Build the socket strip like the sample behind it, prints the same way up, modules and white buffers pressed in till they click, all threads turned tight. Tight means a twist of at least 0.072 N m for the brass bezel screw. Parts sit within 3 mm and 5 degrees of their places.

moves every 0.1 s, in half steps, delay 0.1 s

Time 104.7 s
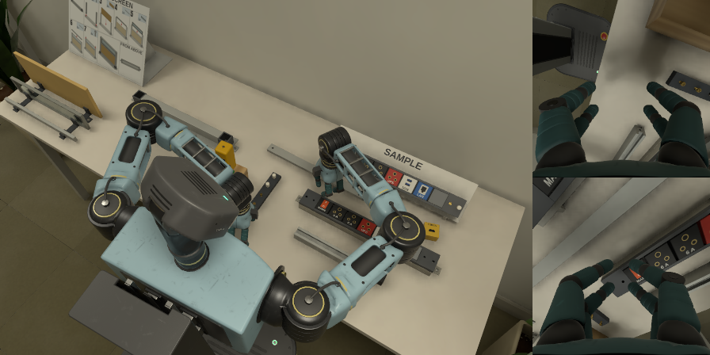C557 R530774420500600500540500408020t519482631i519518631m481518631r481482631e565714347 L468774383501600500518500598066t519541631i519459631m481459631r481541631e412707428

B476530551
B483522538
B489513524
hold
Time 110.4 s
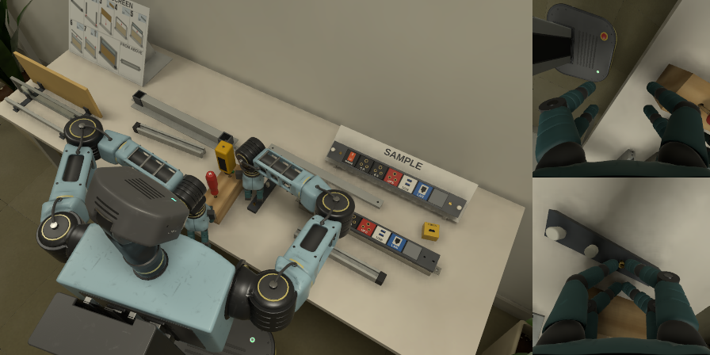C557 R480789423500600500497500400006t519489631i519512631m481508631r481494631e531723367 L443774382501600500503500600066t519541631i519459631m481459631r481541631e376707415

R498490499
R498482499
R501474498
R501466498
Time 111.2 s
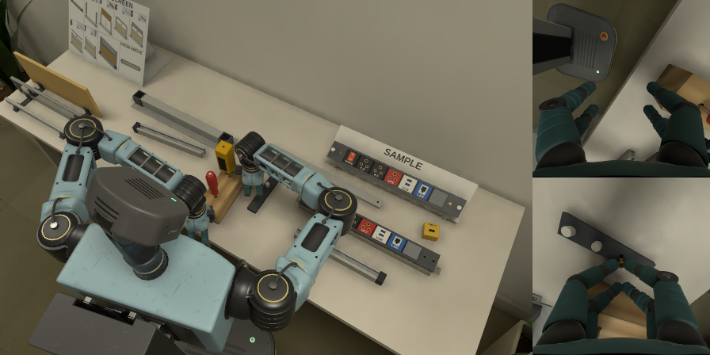C557 R480783423500600500497500400006t519489631i519511631m481508631r481494631e532720367 L444774382501600500503500600066t519541631i519459631m481459631r481541631e376707415

hold
hold
R500486500
R501474498
R504460497502502501500
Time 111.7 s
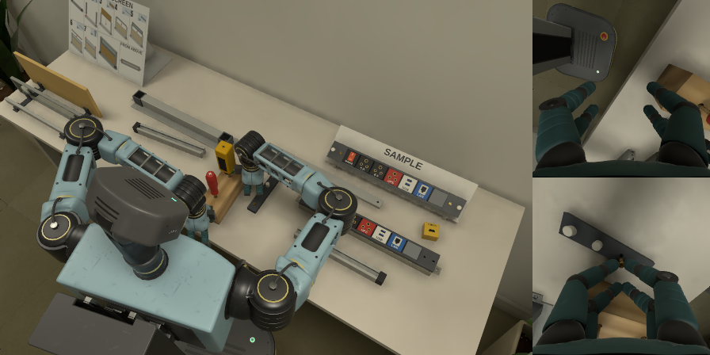C557 R480782423500600500497500400006t519489631i519511631m481508631r481494631e532720367 L444774382501600500503500600066t519541631i519459631m481459631r481541631e376707415

R514458496500504500500
R535466494500512500500
R559480492500520500500
R590492486500532500500
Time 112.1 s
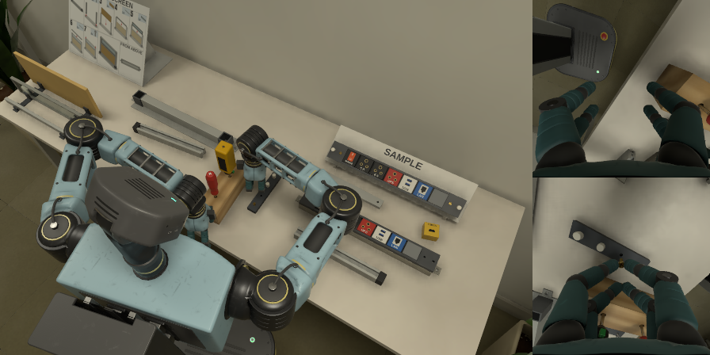C557 R483776422500600500493500400006t519489631i519511631m481508631r481494631e534717366 L443774382501600500503500600066t519541631i519459631m481459631r481541631e376707415

R615498482500540500500
R632498480500548500500
R640500479500550500500
R632500480500546500500
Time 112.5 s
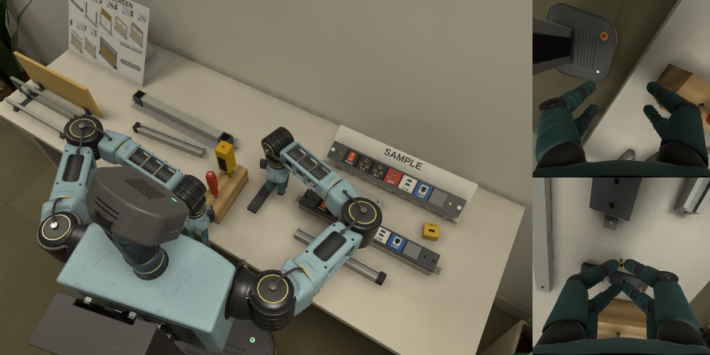C557 R501775420499600501471500404006t519489631i519511631m481508631r481494631e544716358 L444774382501600500503500600066t519541631i519459631m481459631r481541631e376707415

R617500483498540499500
R587500487498532499500
R558502491498522499500
R531502494
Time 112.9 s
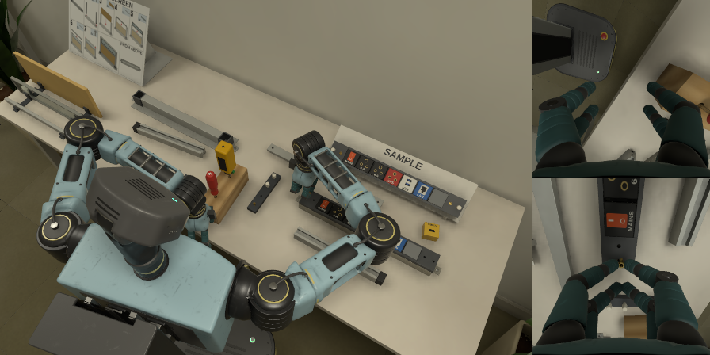C557 R520775417499600500450500413006t519489631i519511631m481508631r481494631e551716348 L444774382501600500503500600066t519541631i519459631m481459631r481541631e376707415

R514502496
R504500497501502498500
hold
hold
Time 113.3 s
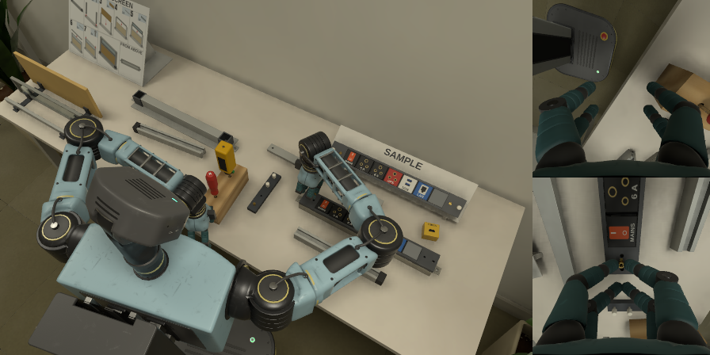C557 R523776417500600500447500415006t519489631i519511631m481508631r481494631e553716346 L444774382500600500503500600066t519541631i519459631m481459631r481541631e376707415

hold
R497506498
R497512496
R497518496
R499518497
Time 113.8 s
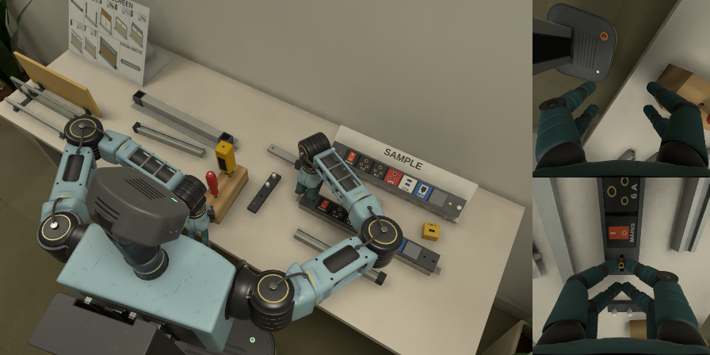C557 R522776416500600500447500415006t519489631i519511631m481508631r481494631e553716346 L444774382500600500503500600066t519541631i519459631m481459631r481541631e376707415

R498514499
R496512500
R496508500
R496506500
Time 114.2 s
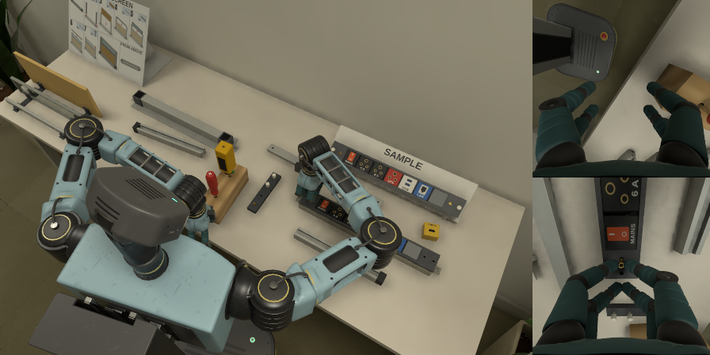C557 R522779416500600500447500415006t519489631i519511631m481508631r481494631e552717346 L444774382500600500503500600066t519541631i519459631m481459631r481541631e376707415

hold
R498502499
hold
hold
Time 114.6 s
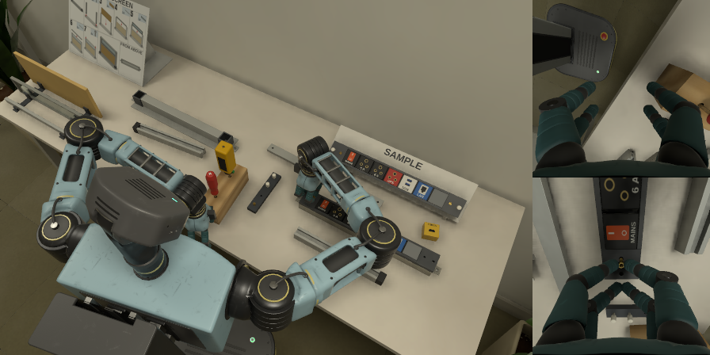C557 R522781417500600500447500415006t519489631i519511631m481508631r481494631e552718346 L444774382500600500503500600066t519541631i519459631m481459631r481541631e376707415

hold
R499504497
R499508497t500502500i500497499r500503499
R499508497t500501500i500499500m500499500r500501500
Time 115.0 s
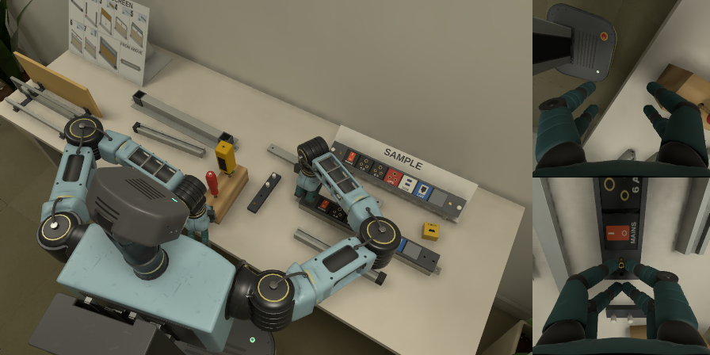C557 R522781416500600500447500415006t519489631i519511631m481508631r481494631e552718346 L444774382500600500503500600066t519541631i519459631m481459631r481541631e376707415

Rt500499500i500501500m500501500r500499500
Rt500497500i500503500m500504500r500497500
R498500499t500495500i500505500m500505500r500495500
Rt500494500i500506500m500507500r500491500
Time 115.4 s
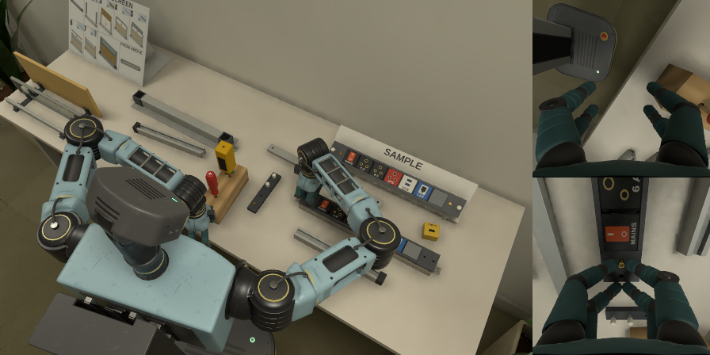C557 R522782416500600500447500415009t519487631i519513631m481510631r481493631e552718346 L444774382500600500503500600066t519541631i519459631m481459631r481541631e376707415

Rt500497500i500503500
Rr500494500
R498496499
R498490499m500501500
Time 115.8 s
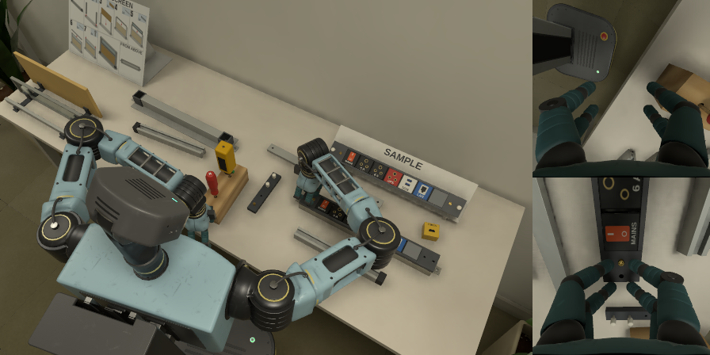C557 R522782416500600500447500415017t519483631i519517631m481515631r481485631e552718346 L444774382500600500503500600066t519541631i519459631m481459631r481541631e376707415

R498482499
R499470497
R499462497
R498468499
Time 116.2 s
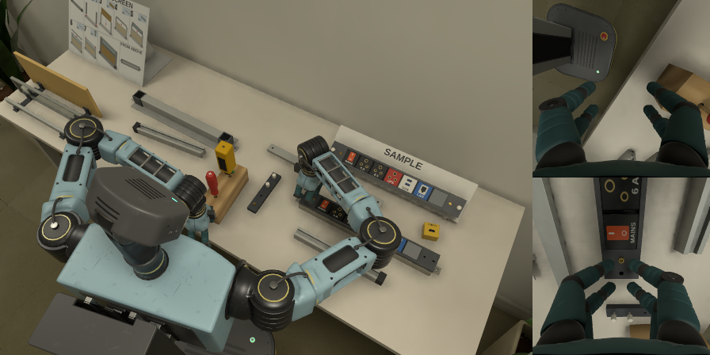C557 R522779416500600500447500415017t519484631i519517631m481516631r481484631e552718346 L444774382500600500503500600066t519541631i519459631m481459631r481541631e376707415

R498480499
hold
hold
hold
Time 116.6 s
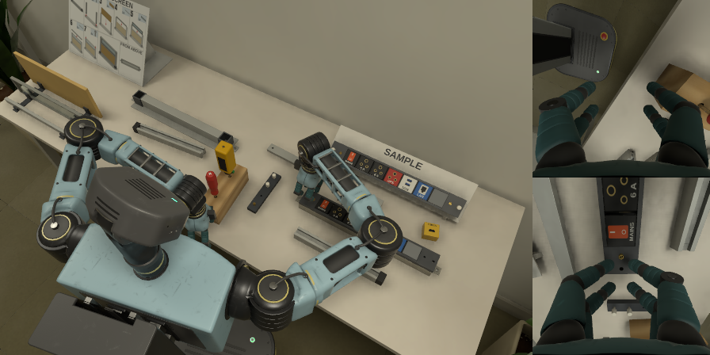C557 R522776416500600500447500415017t519484631i519517631m481516631r481484631e553716346 L444774382500600500503500600066t519541631i519459631m481459631r481541631e376707415

R497492498500498500500t500498500i500501500m500502500r500498500
R492486498500494500500
R475486495500478500500e496492507
R455492491500458500500e492492514
R423496487500428500500
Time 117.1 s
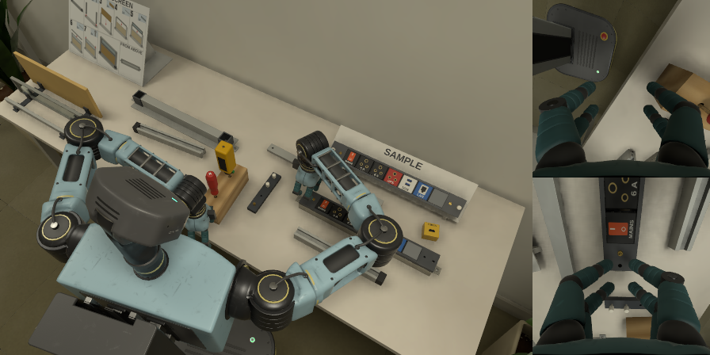C557 R520775416500600500453500412020t519482631i519518631m481518631r481482631e553716346 L444774382500600500503500600066t519541631i519459631m481459631r481541631e376707415

R396498481500400500500
R375498479500376500500
R365498475500362500500
R362498476500360500500
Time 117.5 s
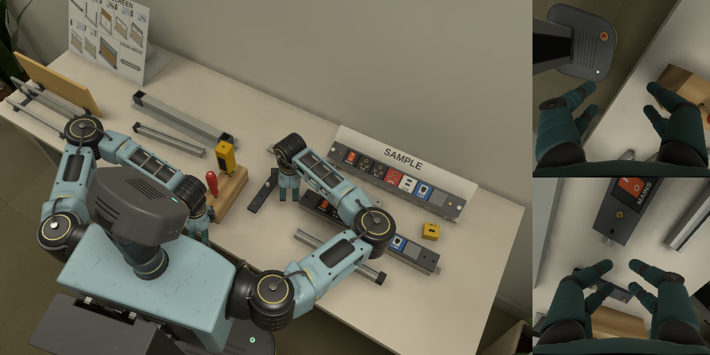C557 R504774414500600500507500400020t519482631i519518631m481518631r481482631e550715351 L444774382500600500503500600066t519541631i519459631m481459631r481541631e376707415

R367498476500364500500
R384500479500384500500
R404506483499408502500
R436522487499440502500
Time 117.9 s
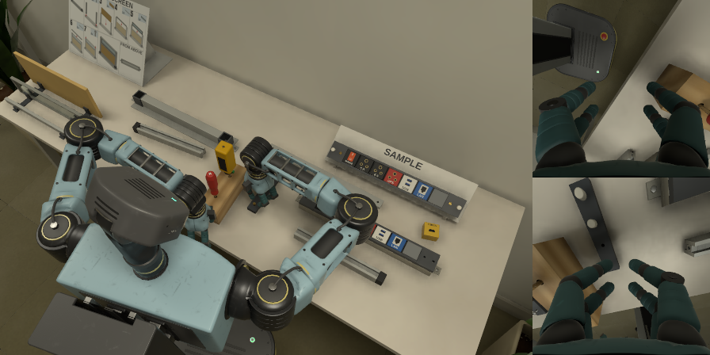C557 R483774411501600500572500430020t519482631i519518631m481518631r481482631e542716360 L444774382500600500503500600066t519541631i519459631m481459631r481541631e376707415

R463538493499464502500
R484544496
R495540497
R498526499
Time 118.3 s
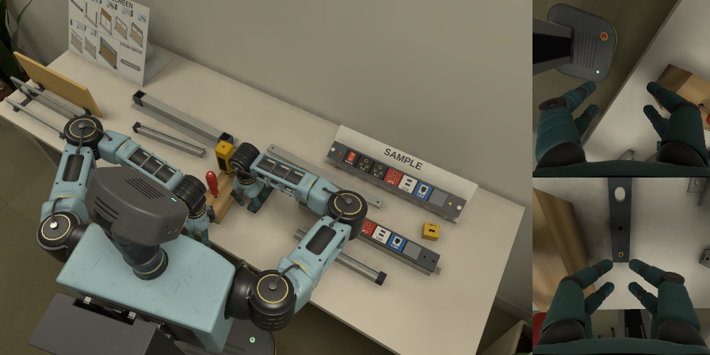C557 R476780410500600499585499447020t519482631i519518631m481518631r481482631e537718364 L444774382501600500503500600066t519541631i519459631m481459631r481541631e376707415

hold
R499504497
hold
hold
hold
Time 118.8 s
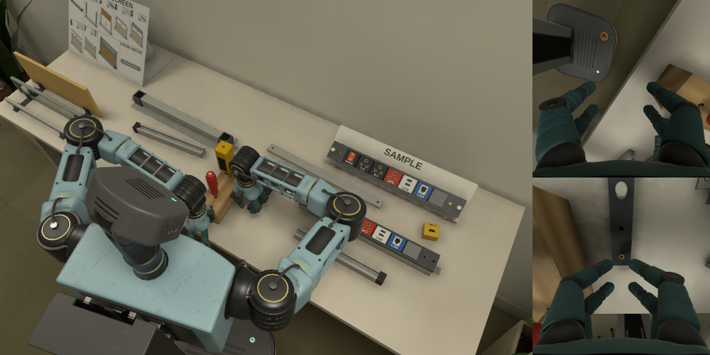C557 R476783410500600500585500447020t519482631i519518631m481518631r481482631e537720364 L444774382501600500503500600066t519541631i519459631m481459631r481541631e376707415

R500510500
R502522501502502501500
R502532501
R503532499
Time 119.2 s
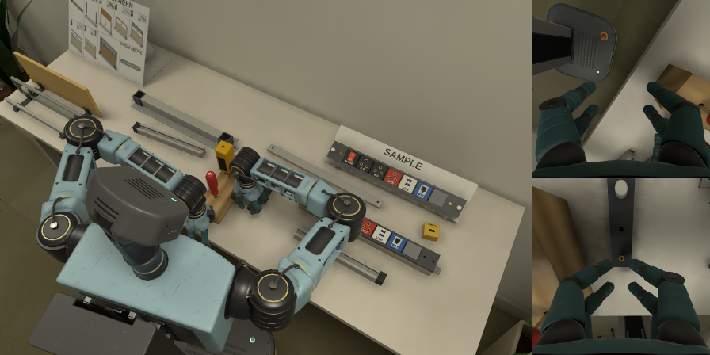C557 R476785410500600500585500447020t519482631i519518631m481518631r481482631e537720363 L443774382501600500503500600066t519541631i519459631m481459631r481541631e376707415

R501526498
R498518499
hold
hold
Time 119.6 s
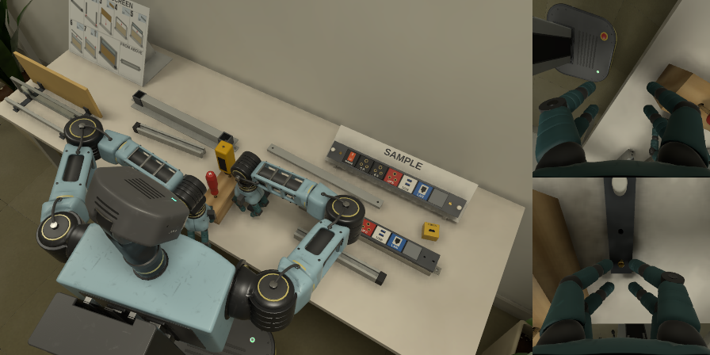C557 R477789410499600500585501447020t519482631i519518631m481518631r481482631e536722363 L444774382501600500503500600066t519541631i519459631m481459631r481541631e376707415

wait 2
R499500497
Rt500506500i500494500m500495500r500505500
hold
Rt500506500r500505500
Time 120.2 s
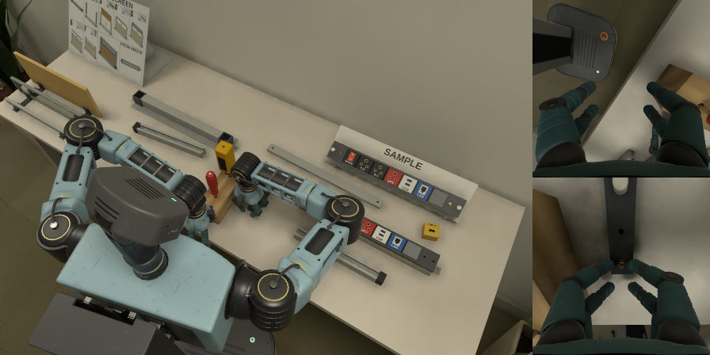C557 R476789410500600500585501447016t519484631i519516631m481516631r481484631e536723363 L444774382501600500503500600066t519541631i519459631m481459631r481541631e376707415

Rt500501500i500499500m500495500r500505500
Ri500499499m500495500r500505500
Rm500495500r500505500
Rm500495500r500505500
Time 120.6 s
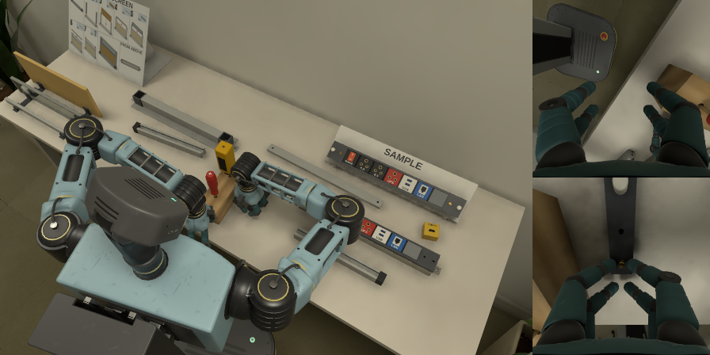C557 R476789410500600500585501447014t519486632i519515632m481511631r481489631e536723363 L444774382501600500503500600066t519541631i519459631m481459631r481541631e376707415

Rm500495500r500505500
Rt500502499i500498499m500499499r500501499
Rt500505498i500494498m500497498r500503498
hold
R499494497
R499490497
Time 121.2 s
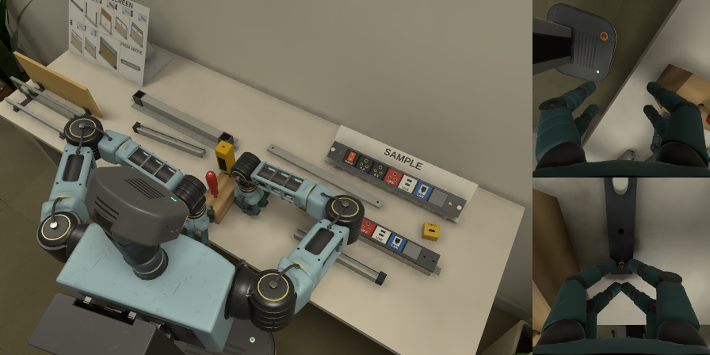C557 R476790410499600500585501447014t519486632i519516631m481507630r481493630e536723363 L444774382501600500503500600066t519541631i519459631m481459631r481541631e376707415

R499482497
R501474498
R501466498
R500464500e503478504
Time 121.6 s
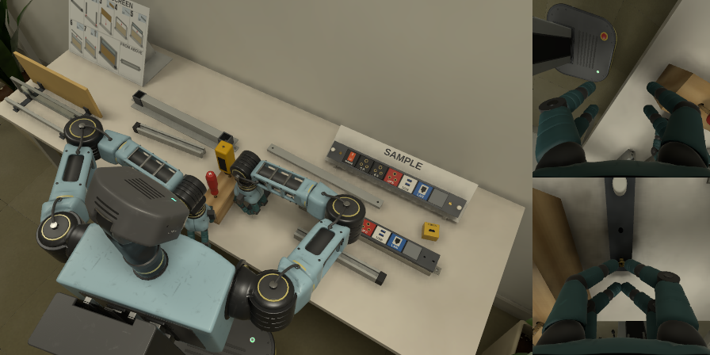C557 R477787410500600500585501447006t519489630i519512630m481507630r481493630e537722363 L444774382501600500503500600066t519541631i519459631m481459631r481541631e376707415

R499472497
R499484497
hold
hold
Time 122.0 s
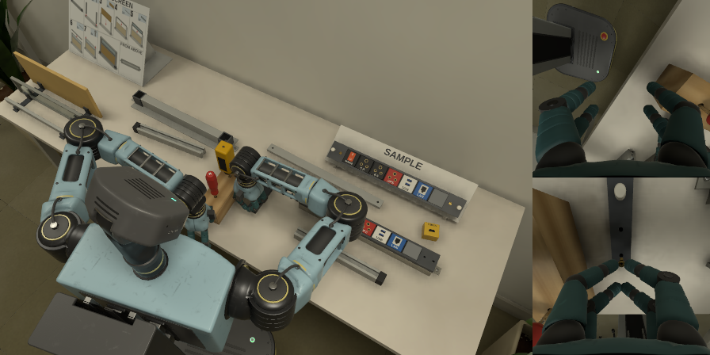C557 R476783410500600500585501447006t519489630i519512630m481507630r481493630e537719363 L444774382501600500503500600066t519541631i519459631m481459631r481541631e376707415

hold
R500486500
R501472498501500498500
R505460496501498498500
R513458493501496498500
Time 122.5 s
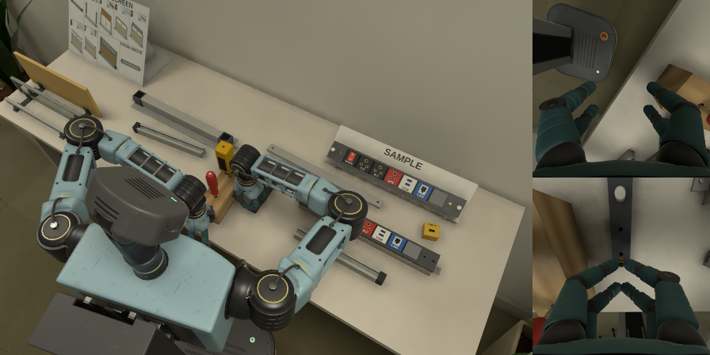C557 R477780410500600500585500447006t519489630i519512630m481507630r481493630e537718363 L444774382501600500503500600066t519541631i519459631m481459631r481541631e376707415

R533468486498492499500
R556482478498488499500
R586492468500480500500
R613498457500474500500
